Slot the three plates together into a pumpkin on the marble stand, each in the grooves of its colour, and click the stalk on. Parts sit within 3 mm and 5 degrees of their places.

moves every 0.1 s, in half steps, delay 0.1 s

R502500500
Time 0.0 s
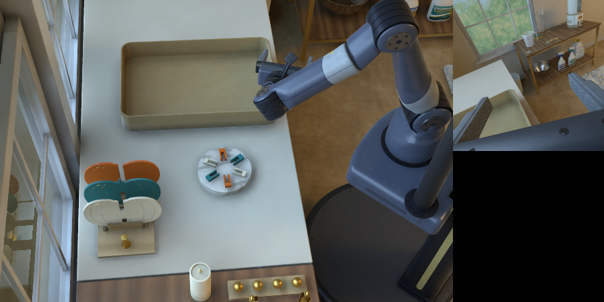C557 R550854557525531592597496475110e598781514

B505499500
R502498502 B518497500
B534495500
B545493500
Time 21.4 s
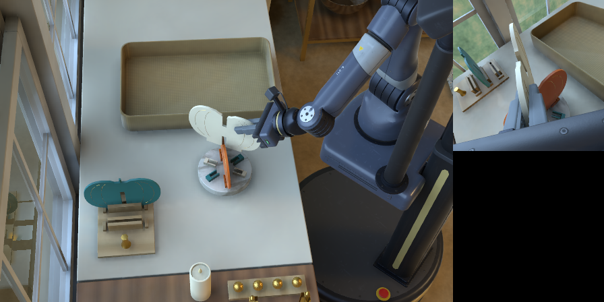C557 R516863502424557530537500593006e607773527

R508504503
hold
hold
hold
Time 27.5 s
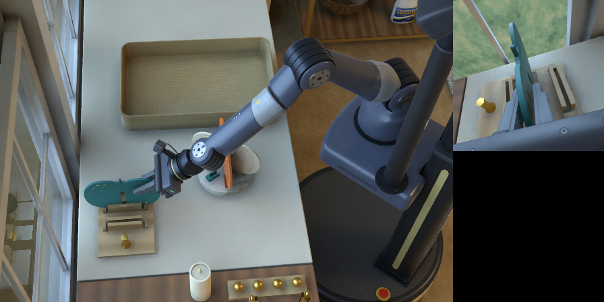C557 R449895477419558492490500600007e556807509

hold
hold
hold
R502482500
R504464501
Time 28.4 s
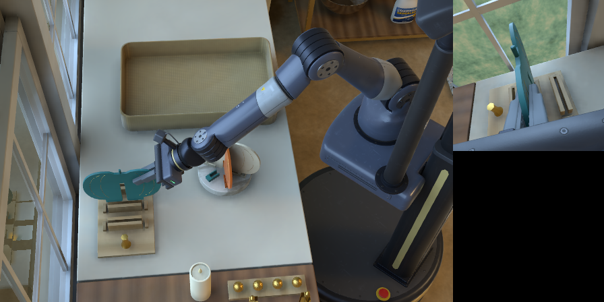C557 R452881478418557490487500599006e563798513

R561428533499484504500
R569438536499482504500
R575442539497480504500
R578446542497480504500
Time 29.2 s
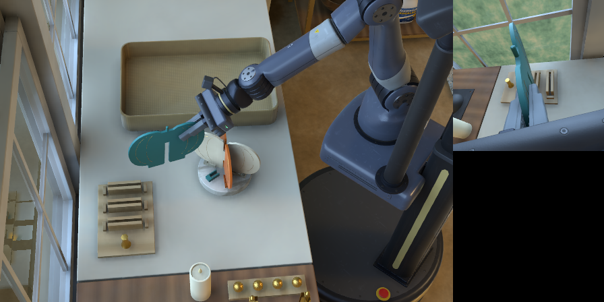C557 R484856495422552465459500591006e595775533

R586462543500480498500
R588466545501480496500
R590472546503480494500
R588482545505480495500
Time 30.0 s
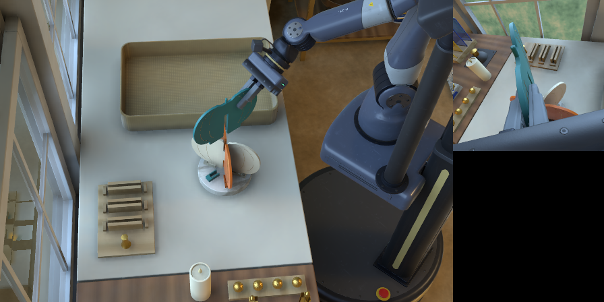C557 R515852512435557450438499579006e623771540

R502520502
hold
hold
hold
R500508500
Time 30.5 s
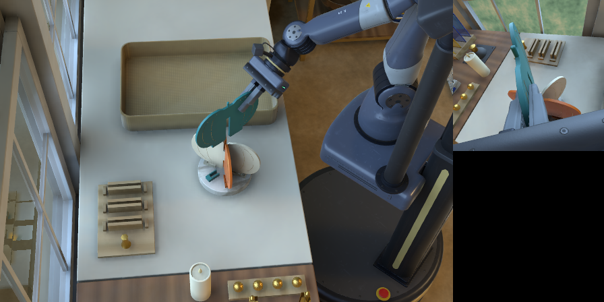C557 R516854512436558450438499579006e622771540

R500520500502500500500
R500528500
R502532502
R502542502
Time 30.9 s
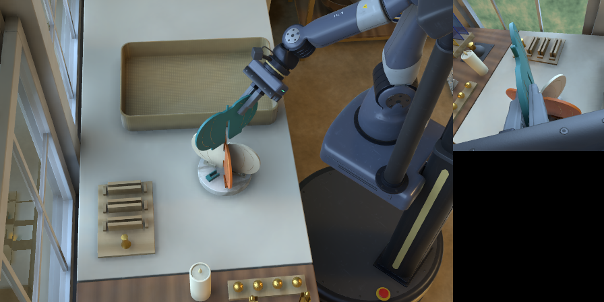C557 R515859512436558450438499579006e617771540

R502552502
R502562500
R502562502
R502560502
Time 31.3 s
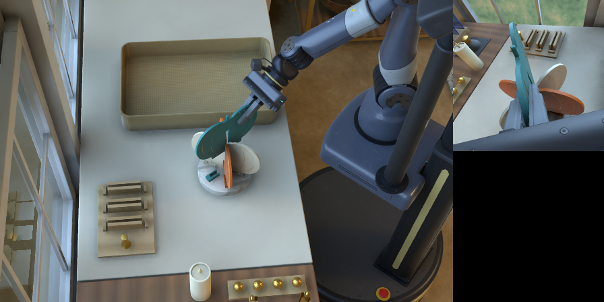C557 R515872512436558450438499578006e605772540

R502560502
R502556500
R502550500
R502538500
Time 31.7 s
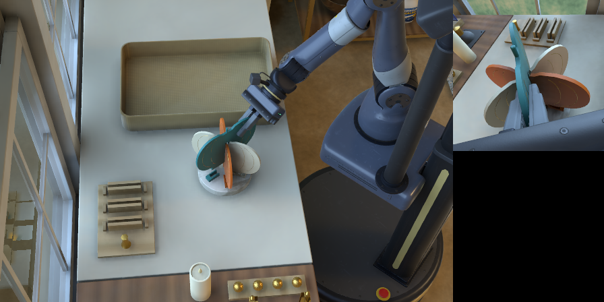C557 R515885512436558450438499578006e591776541

R502528502
R502522502
R502518502
hold
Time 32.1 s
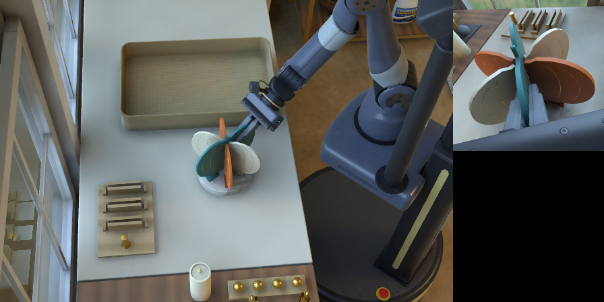C557 R515891512436558450438499578006e584779541

R502504500
hold
hold
R504498503500500500514
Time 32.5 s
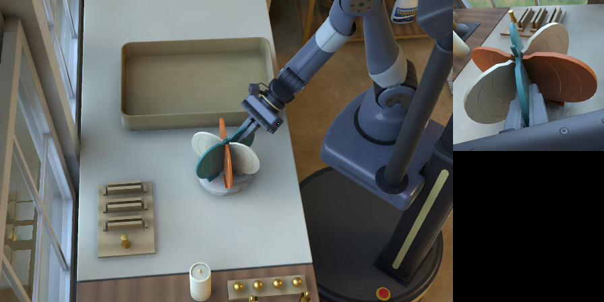C557 R515892512436558450438499578006e583779541

hold
hold
hold
hold
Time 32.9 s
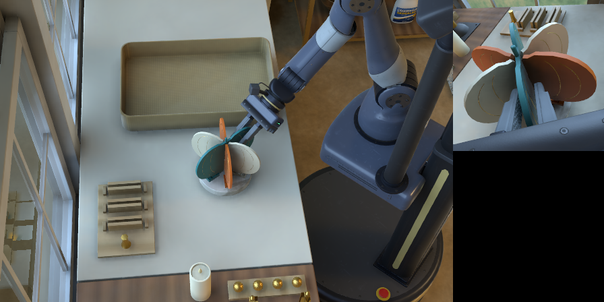C557 R515892512436558450438499578020e583779541

R500498500
hold
hold
hold
R502482500500500502512
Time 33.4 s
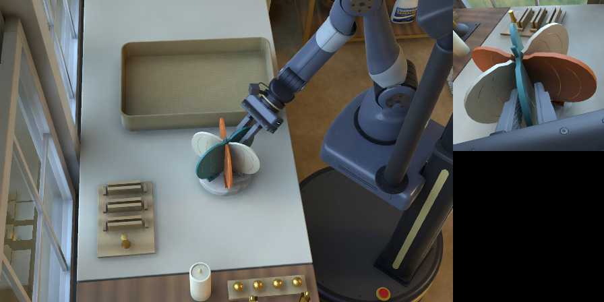C557 R515892512436558450438499578020e584779541

R502462500497500506500
R500440500495500507500
R493424495495502507500
R475420482495504505500
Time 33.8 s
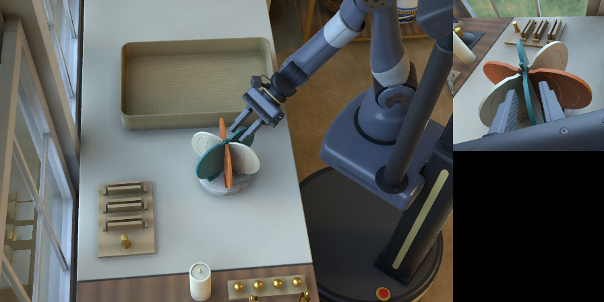C557 R514880511433554449438498579032e595775540

R455428464498506502500
R438454449500506498500
R427478439501508496500
R424500436501510494500
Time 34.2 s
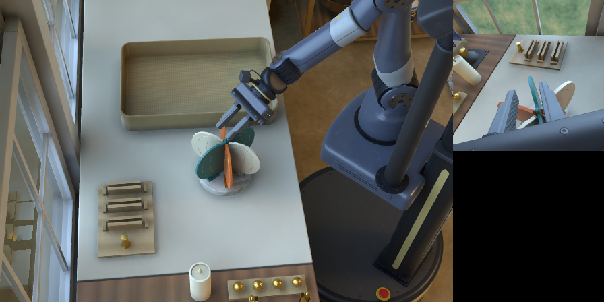C557 R502870501431554452443499582032e597774536

R424510434503510492500
R424520434503512494500
R428526437503512496500
R428534437503512496500
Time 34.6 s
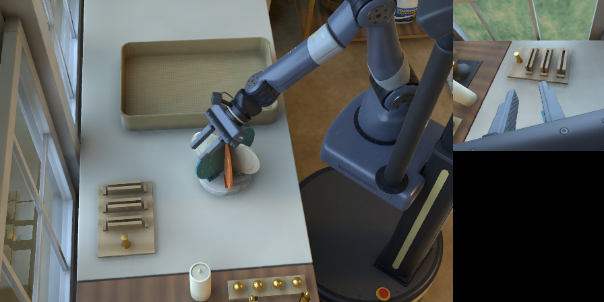C557 R485873485430558459450500587032e584780528

R430536437503514496500
R435540440502514498500
R438544445502514498500
R440552445502514498500
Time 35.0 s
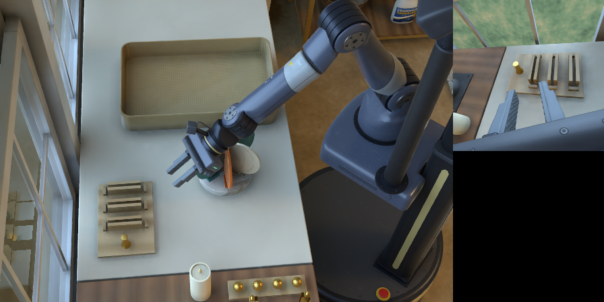C557 R471883471427561468459500591032e571790517

R441556443502516500500
R441560443500516502500
R444562446499516504500
R448562449499516504500
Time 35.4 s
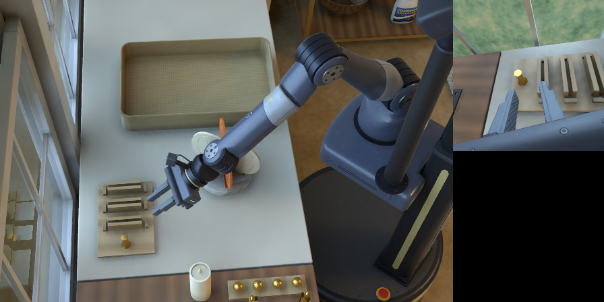C557 R458896459423560477470499596032e559806504

R453558453499514504500
R467546466499512504500
R479532480499508504500
R490514490
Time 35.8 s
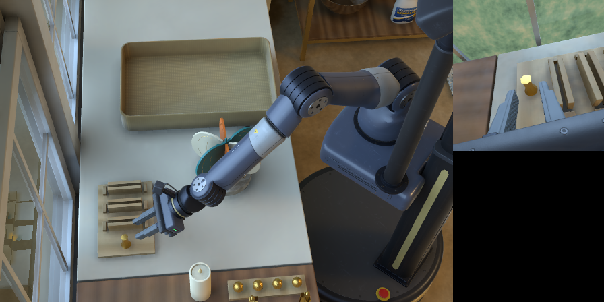C557 R450906450420558484479499598032e554820496

hold
hold
R502500502
hold
hold
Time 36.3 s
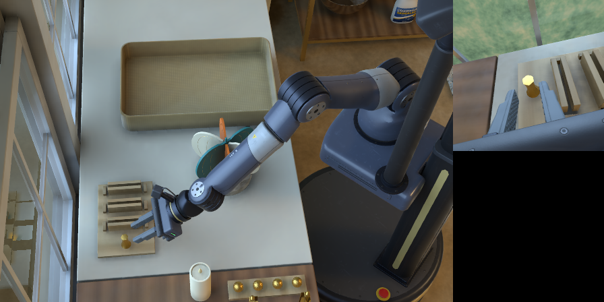C557 R450907450420558484479499598032e553821496

R492508501
R480518499
R472528497500502502500
R468530495500500502496
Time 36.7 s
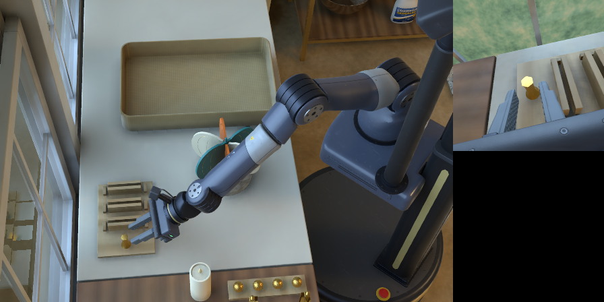C557 R447909449420558484479499598032e551826495

R472528495
R478520498
R490512498
R498502500
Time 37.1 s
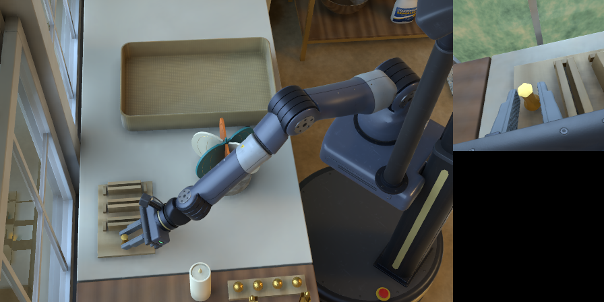C557 R441915448420557484479499598028e548834495

hold
R502496502500500500472
hold
hold
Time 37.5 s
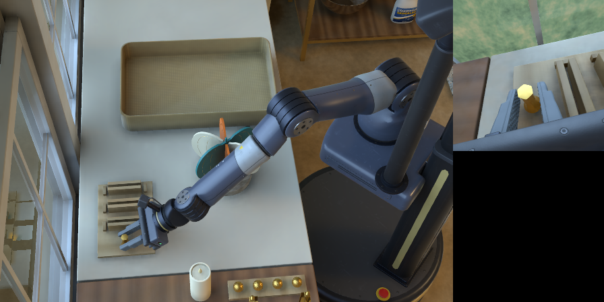C557 R441915448420557484479499598021e548834495

hold
hold
hold
R502480500
R502460502
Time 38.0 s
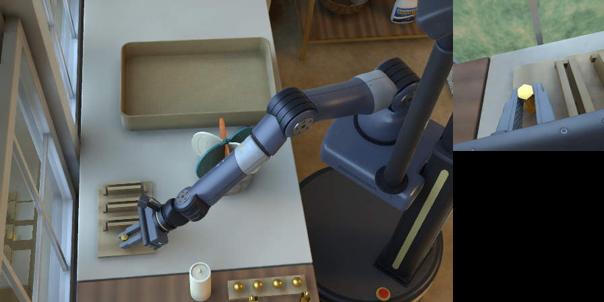C557 R441915448420557484479499598018e548833495

R511442508498502500500
R521428518498504498500
R535418530501508494500
R549420545501510492500
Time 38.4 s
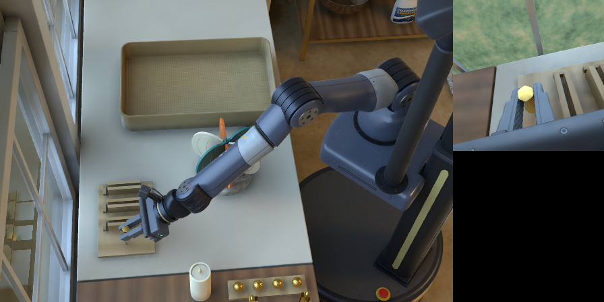C557 R443901451420558485481500598017e553820498

R562424555501512494500
R569434560501514494500
R572442563501514494500
R574446565501516496500
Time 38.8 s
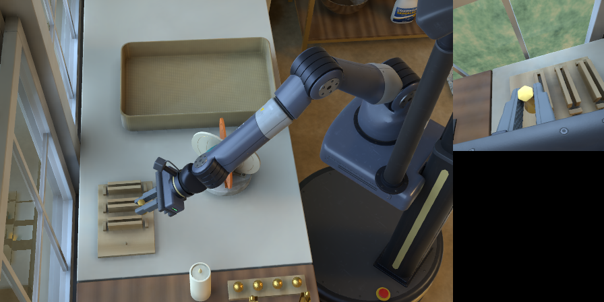C557 R456886463422562492490500600017e564800505

R576450568500516498500
R576454566500516498500
R579456570500518498500
R581460571502518500500
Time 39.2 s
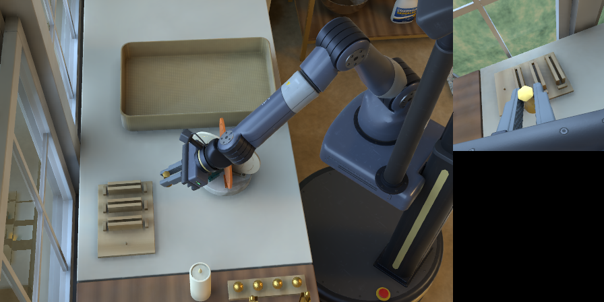C557 R472875477422563501502500600017e578786513

R581466571502516502500
R581470571502516502500
R583472573501516504500
R581480571501516504500
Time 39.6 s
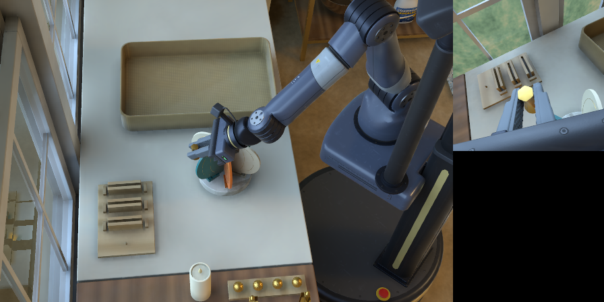C557 R490868493422561511514499599017e593777522

R576496568501516504500
R567510558501514506500
R542524538501510504500
R518530515
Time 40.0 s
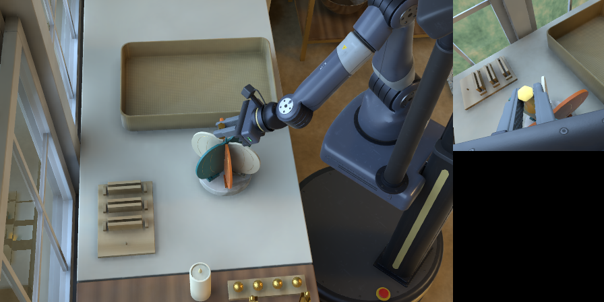C557 R505868506421558520524500597017e601774527

R504520503
R502506502
hold
hold
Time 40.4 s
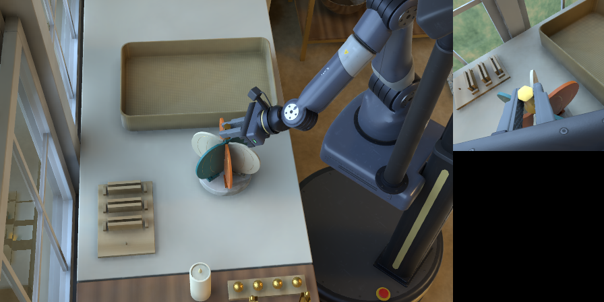C557 R506872507421558521525500597017e600775526

R500506500498492498500
R498514498494486497500
R498516498496490497500
R500518500
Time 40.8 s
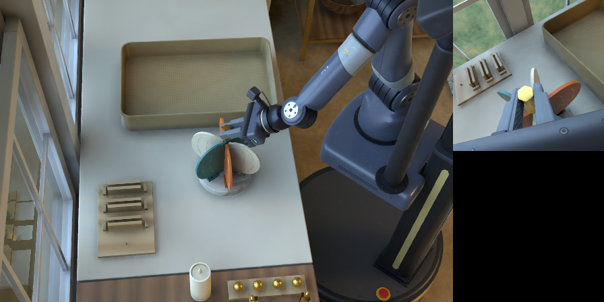C557 R505874507421559515519501598017e599775526

R502518500
R502516502
R502508502
hold
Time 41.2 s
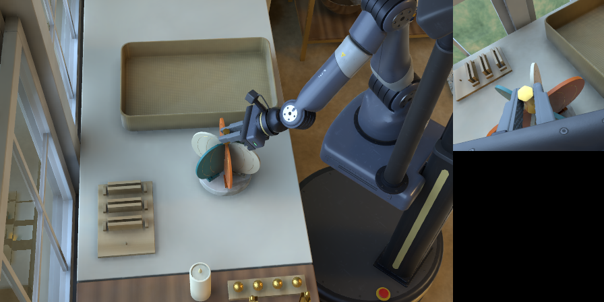C557 R505878507421560514519501598017e596776525

hold
R502504500
R502510500
R502512502
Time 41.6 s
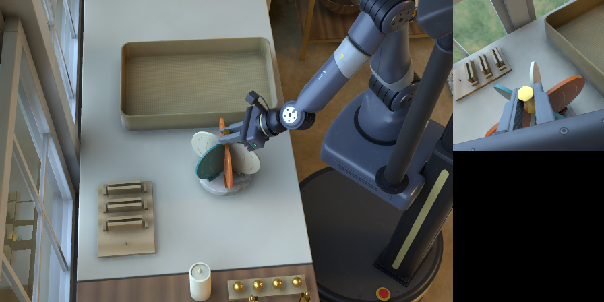C557 R505878507421559514519501598017e596776524

R502518502
R502524502
R502528502
hold
